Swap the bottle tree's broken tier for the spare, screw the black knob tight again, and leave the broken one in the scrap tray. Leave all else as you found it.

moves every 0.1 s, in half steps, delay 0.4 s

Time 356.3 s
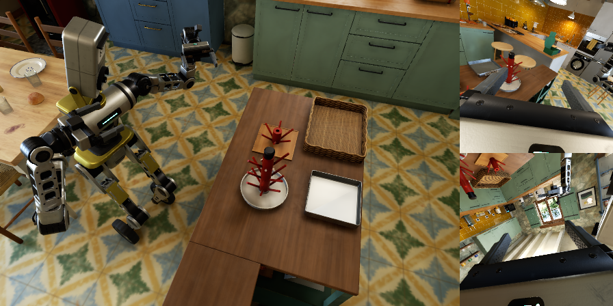C551 R405654410565514574427485567110e352714351 L467675501529513405405494470110e435738564

hold
R500496500 L500496500
R500484500e500484500 L500484500e500484500
R500468500e500468500 L500468500e500468498
R500456500e500456500 L500456500e500456500
R500450500e502450500 L500448500e502448504
R500450500e502450500 L500450500e502450504
R500454500e502454500 L500454500e502456502
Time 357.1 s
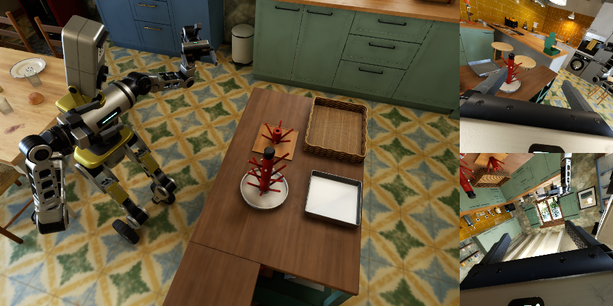C551 R405650410565514574427485567110e352710351 L467671501529513405405494470110e435734564

R500462500e500462500 L500462500e500464498
R500462500e500462500 L500462500e500462500
R500462500e500462500 L500462500e500464500
R500462500e500462500 L500464500e500464500
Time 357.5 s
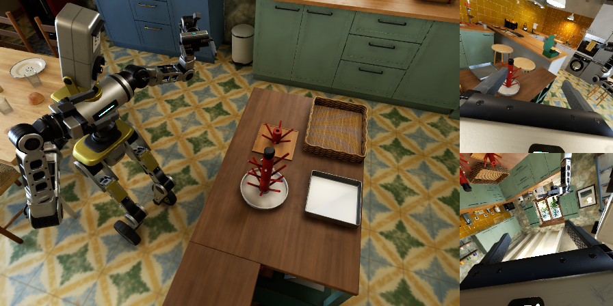C551 R405638410565514574427485567110e352699351 L467659501529513405405494470110e436723565

R500466500e498466500 L500466500e498466498
R500472500e496472500 L500472500e496472496
R500484500e496484500 L500484500e496484496
hold
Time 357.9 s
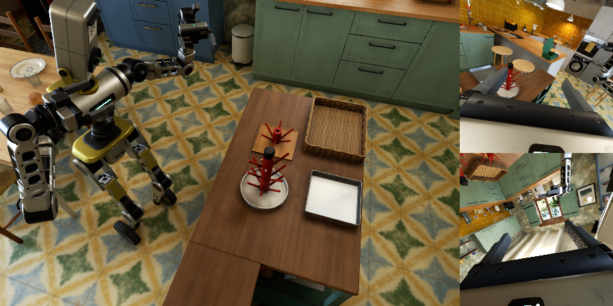C551 R405631410565514574427485567110e353691351 L467652501529513405405494470110e436715565

hold
hold
hold
hold
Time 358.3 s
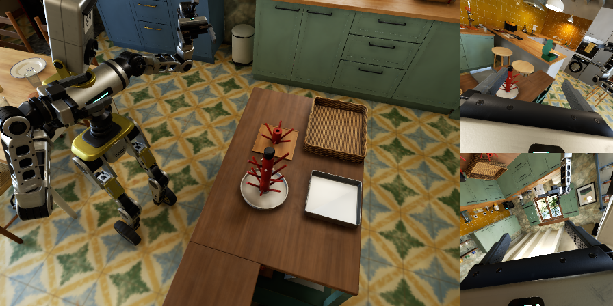C551 R405627410565514574427485567110e352687351 L467649501529513405405494470110e435711564

B501500504
B502500513
B504500526
L500500502 B506500539
B507500550
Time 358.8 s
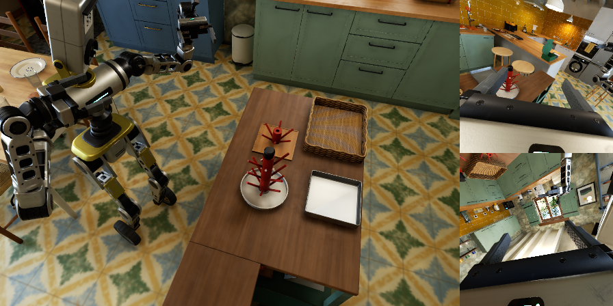C551 R405627410565514574427485567110e353687351 L467648501529513405405494470110e435711564

L500500502 B509501559
R500500502 B510501566
R502500502 B511501571
B511501574
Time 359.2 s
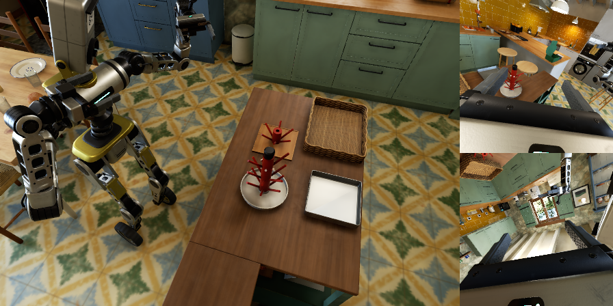C551 R412627414558514580421485560110e368687351 L466648511538513408408494461110e426711572

B511501574
L500500502 B510500572
B510500567
B509501561
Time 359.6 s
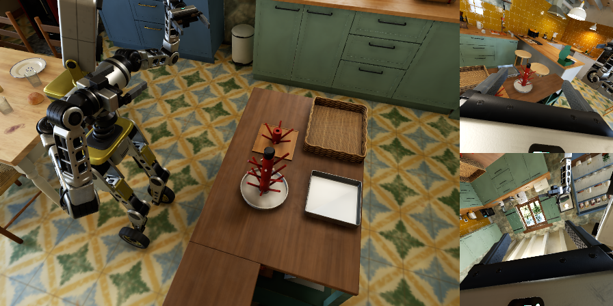C551 R427627426541514590411485542110e398687356 L460648532556513418418494443110e408711584

B508501552
B506500542
L500500498 B504500530
L500498496 B502500517
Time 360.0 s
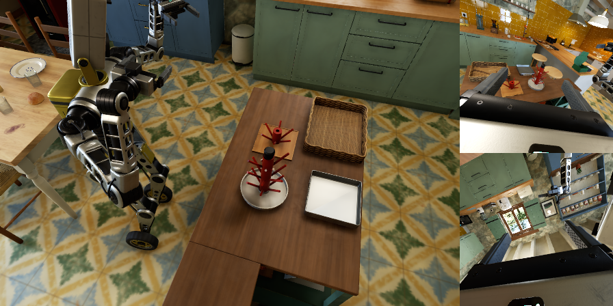C551 R440627442520514597404485522110e426687366 L449648552572513432432494427110e388711591

R500500498 L502500496 B503500503
L502500498 B508500488
B518499472
R504500498 L506500498 B528499457
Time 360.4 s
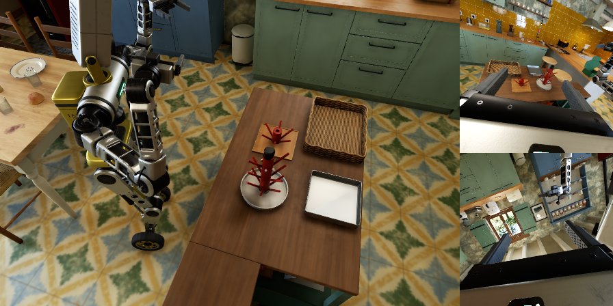C551 R445627451509514599402485511110e437687373 L441648562579513440441494420110e378711593

R504502496 B536498445
B542498436
R500500498 B545497432
L502500498 B545497431
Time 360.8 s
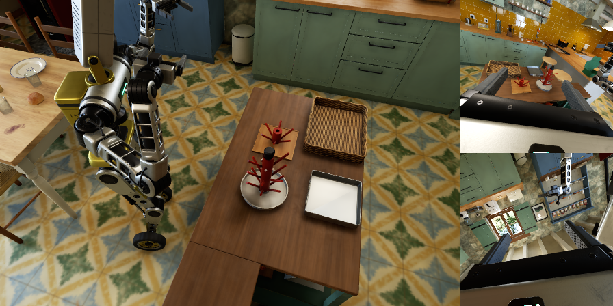C551 R449627447514514598402486516110e437687367 L451648557576513436437494423110e395711592

B542497435
B536498443
B529499455
B520500469
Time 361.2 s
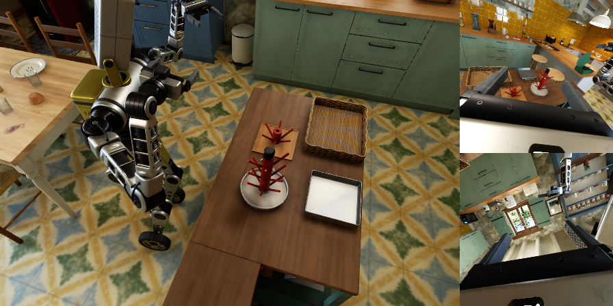C551 R461627429533514593408485535110e433687353 L486648537562513423423494437110e438711581

L496500504 B509500485
R498498504
R496498504 L494498506
hold
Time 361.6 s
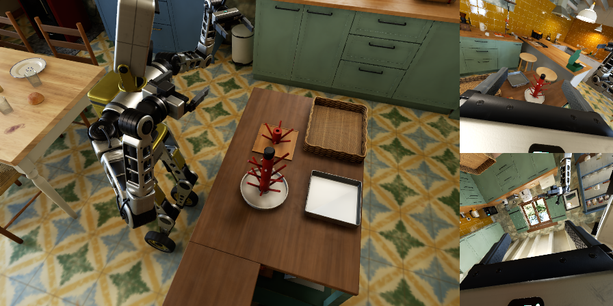C551 R468627412548514587414485550110e429687344 L510648515549513414413494450110e466711569

hold
hold
hold
hold
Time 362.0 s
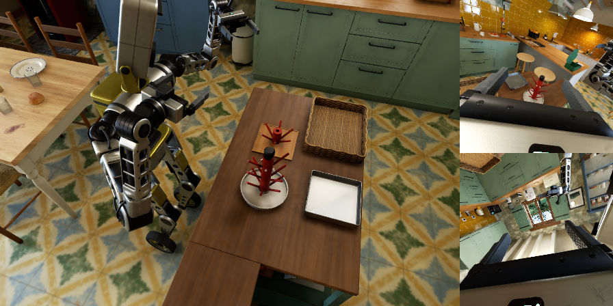C551 R468627412549514586415486551110e429687344 L511648514548513413413494451110e467711569

hold
R506506502498502504460 L508506492500502504460
R514512503496504508500 L517512483498504508460
R526520505491506514500 L531522469496508512469
R536530507489508518500 L546532456495510518500
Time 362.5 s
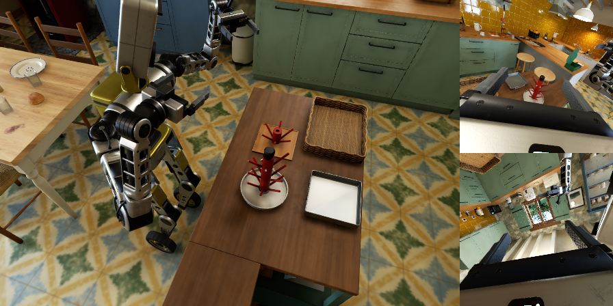C551 R469627411549514586415485551110e429687344 L511648514548513413413494451110e467711569

R546538512485510523500 L556540444495512522500
R550544512483512527500 L562544438495514524500
R552544512483512527500 L562548438497514524500
R552544510483512527500 L556550440501510522500
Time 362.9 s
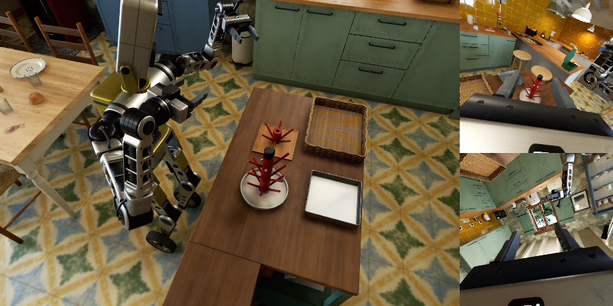C551 R474631412551524583419481555070e430684344 L518653507541515410411484457064e467710569

R552544510483514527500 L546552448509504516500
R550544510483514527500 L538554455518498511500
R548544512483512527500 L530558461526494507500
R550542512481512527500 L523560465532490503500
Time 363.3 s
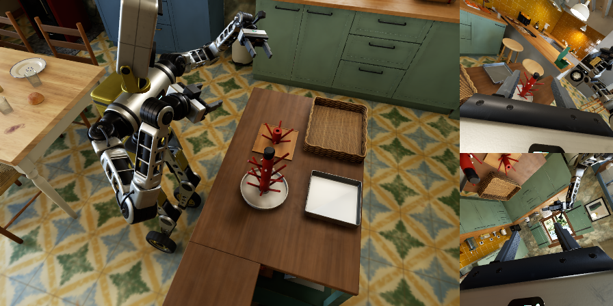C551 R487642415550548572431472566070e434678346 L532665492528522407412467466064e470703570

R550542510481514527500 L519560469534488501500e520466495
R548544508483514527500 L519560471534488499500
R546550508483514527500 L519560469534490499500
R546554504481514525500 L519560469536490501500
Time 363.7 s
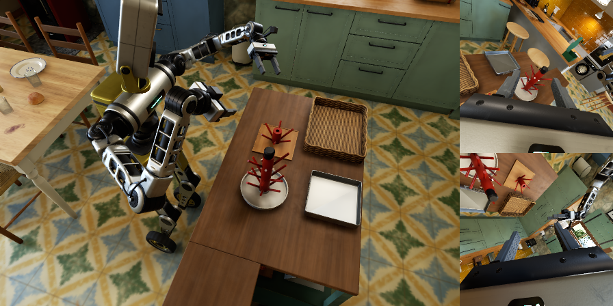C551 R498652418544567560444468577070e440672351 L538678483531542415416471455064e473690573

R544558502479516523500 L517560469536490501500
R540564500479516523500 L517556471534488501500
R538566497479516521500 L515550475532490499500
R540568496477516521500 L513542478526492499500
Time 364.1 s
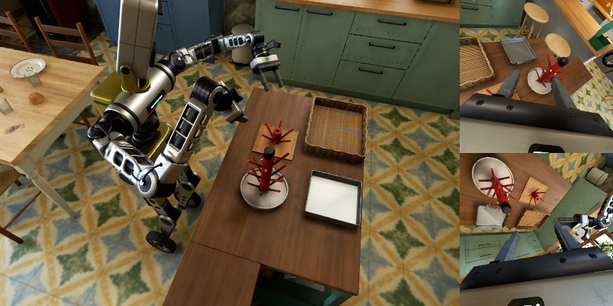C551 R508663419534582546460469586070e447667359 L542691477537562431420484443064e482693565

R540568496477516521500 L509530484518494501500
R538568497477516521500 L506520492512496500500
R536566497477516521500e524486553 L502508496506498500500
R538564497479516521500 L500502500
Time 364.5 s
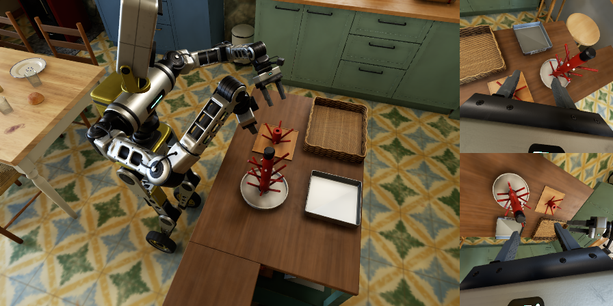C551 R515676418525592530474477594070e453665367 L545701472541575447423497436064e491696555

R538562497481514519500 L500500500
R536560497481512517500
R530550499486510511500
R524538499492506508500
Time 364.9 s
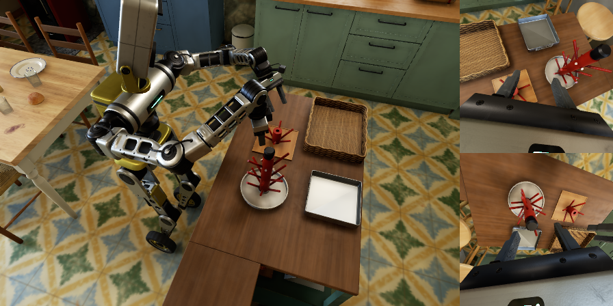C551 R524691418511599512488490599070e459663380 L546704470542578453425500434064e493696552

R516526499496504504500
R510516500
R506508500
hold
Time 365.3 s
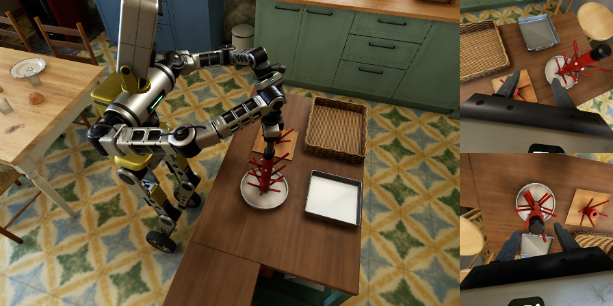C551 R531703417500600501496499600070e464665395 L546704470542578453425500434064e493696552

hold
hold
R502504500
R502510500
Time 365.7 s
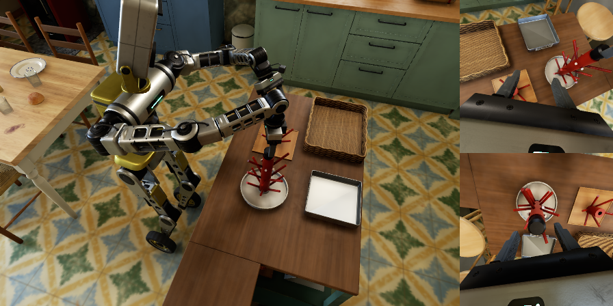C551 R532704417500600500497500600070e464665398 L546704470542578452425500434064e493696552

R502516500
R504522500
R504528500
R502532500
R500530498
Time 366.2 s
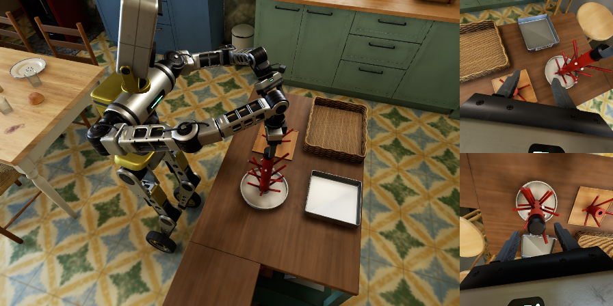C551 R532706417500600500497500600070e464666397 L546704470542578452425500434064e493696552

R500524500
R500518500
R500512500500502500462
R500506500500500500500
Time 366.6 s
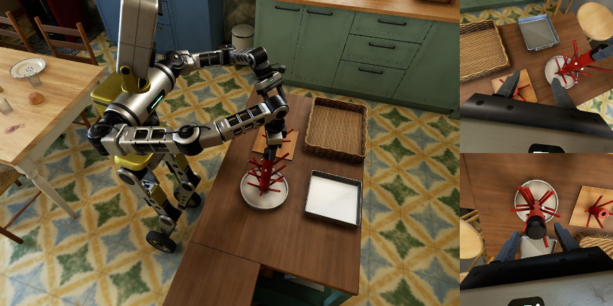C551 R533712417500600500497500600070e465670396 L546704470542578452425500434064e493696552

hold
hold
hold
hold
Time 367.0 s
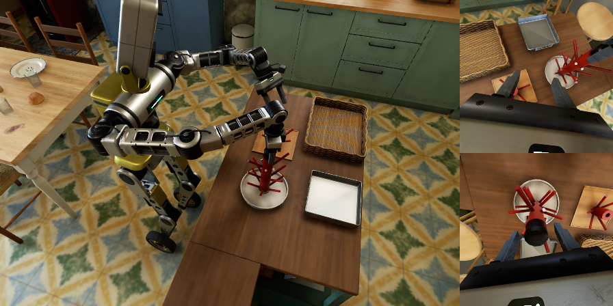C551 R533716417500600500498500600043e465671395 L546704470542578452425500434064e493696552

R500500500500454500500
R500500500500408500500
R500500498500394500500
R500500498500392500500
R502500498500392500500
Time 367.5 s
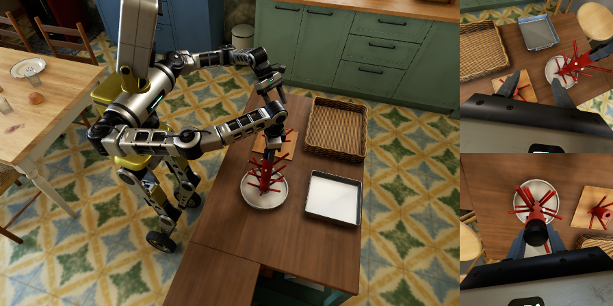C551 R533716418500600500474500596041e465671395 L546704470542578452425500434064e493696552

R502500496498392500500
R502500496498394500500
R504500494498394500500
R504500494498392500500
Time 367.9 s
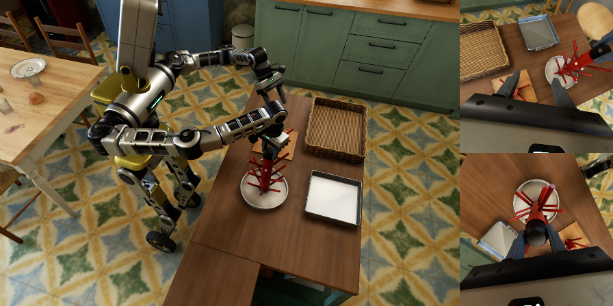C551 R533716418500600501417500555041e465671395 L546703470542578452425500434064e493696552

R504500494498392500500
R504500494498392500500
R504500496498394498500
R504500496498394498500
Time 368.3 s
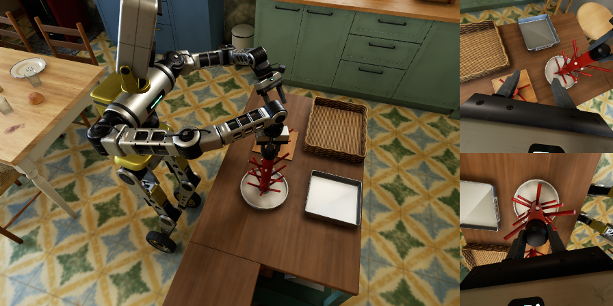C551 R532715418499600501405500467041e465671396 L546703470542577452425500434064e493696552

R506500496498392498500
R506500498498392498500
R506500498498400498500
R506500498498438498500
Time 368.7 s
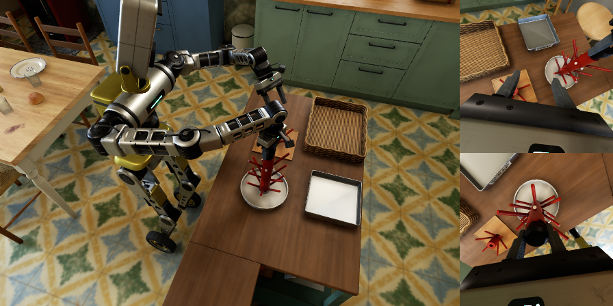C551 R532715418499600501449500414041e465671395 L546703470542578452425500434064e493696552

R508500500498478498500
hold
hold
R506500500498502498513
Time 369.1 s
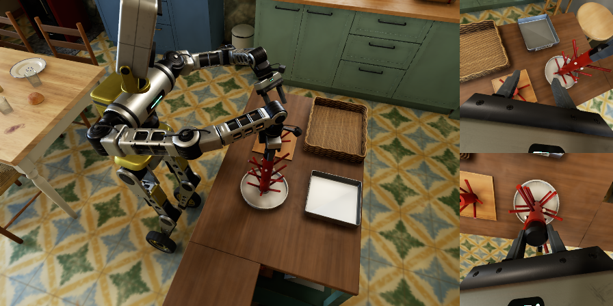C551 R532715417499600501514501401041e465670395 L546703470542578452425500434064e493696552

R506500500498510498500
R504502502498548500500
R500500500500588500500
R498500500500606498500
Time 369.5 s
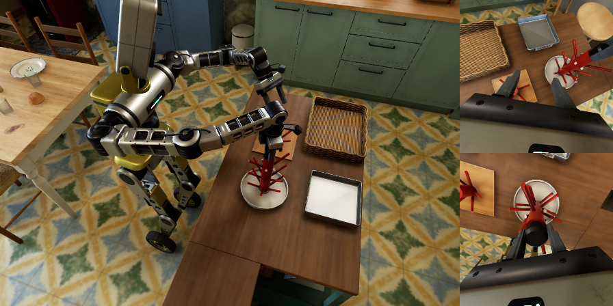C551 R532715417500600501516501401054e465670395 L546703470542578452425500434064e493696552

R500500500500610498500
R500500500500610500500
R500500500500610500500
R500500500500608500500
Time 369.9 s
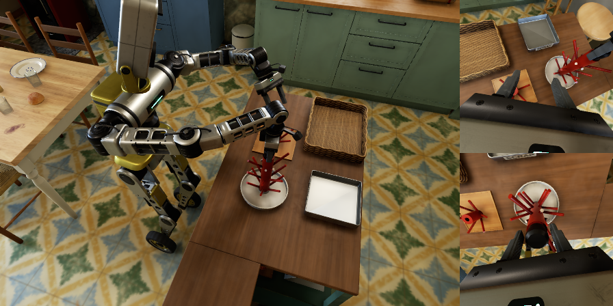C551 R533715417500600500462500408054e465670395 L546704470542578452425500434064e493696552

R500500500500608500500
R500500500500610500500
R500500500500610498500
R500500500500610498500
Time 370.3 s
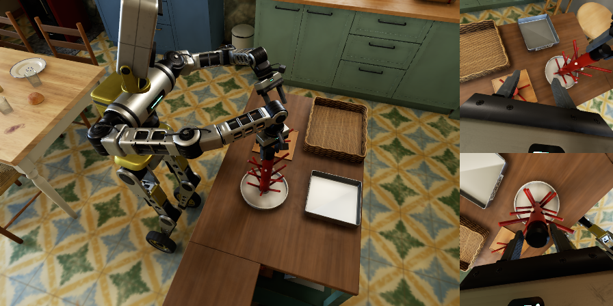C551 R533715417500600500406500466054e465670396 L546704470542578452425500434064e493696552

R500500500502610500500
R500500500502610500500e502508500
R500500500500608500500
R498500500500608500500
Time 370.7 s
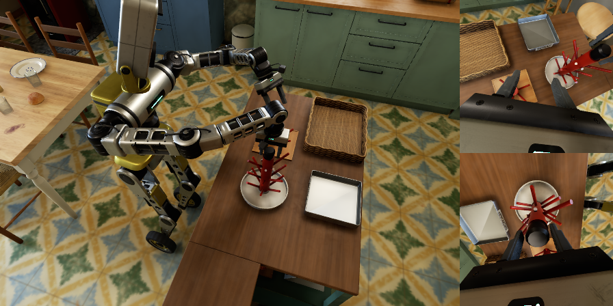C551 R533715417500600500412500547054e465670395 L546704470542578452425500434064e493696552

R498500500500610500500
R500500500500610500500
R500500500500610500500
R500500500500610500500
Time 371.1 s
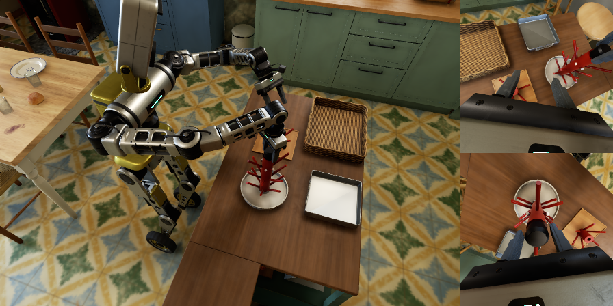C551 R533715417500600500475500597054e465671395 L546704470542578452425500434064e493696552

R500500500500608500500
R500500500500608500500
R500500500500610500500
R498500500500610500500
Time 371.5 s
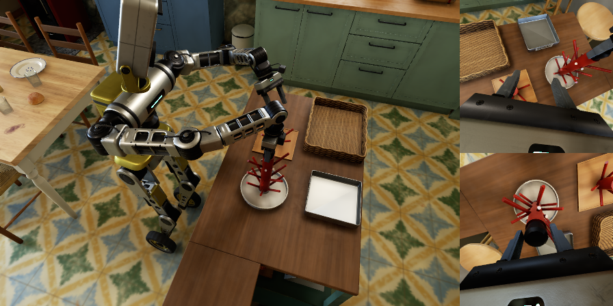C551 R533715417500600500563500578054e465671395 L546704470542578452425500434064e493696552

R498500500500610500500
R500500500500610500500
R500500500500608500500
R500500500500608500500
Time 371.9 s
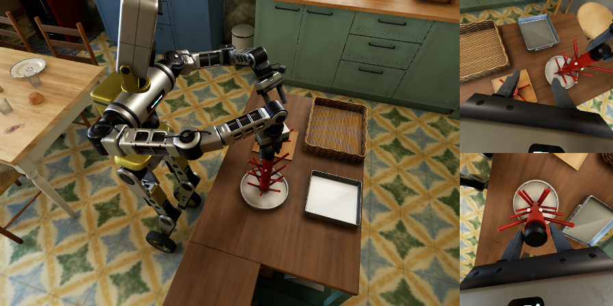C551 R532715417500600500599500516054e465671395 L546704470542578452425500434064e493696552

R500500500500602500479
R500500500500564500500
R500500498500516500500
R502500498500460500500
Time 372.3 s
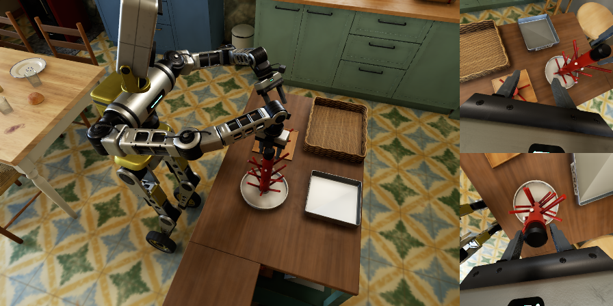C551 R532715417500600500579500438054e465672395 L546704470542578452425500434064e493696552

R502500498500414500500
R502500498500392500490
R502500498500388500500
R502500498500388500500
